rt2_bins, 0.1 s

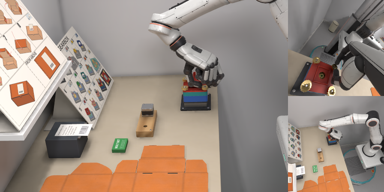R 435 -201 883, -4 1 -100, -98 21 5, 6, tips 20 46 155, 26 84 157, 9 63 91, -14 61 81, -31 59 73. Base. Camera 423 1433 1677, 13 -89 -44, -99 -11 -9

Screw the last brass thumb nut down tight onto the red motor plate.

0 128 128 128 128 128 121 255 128 128 128 128 128 128 128 128 128 128 128 128 128 128 128 128 128 128
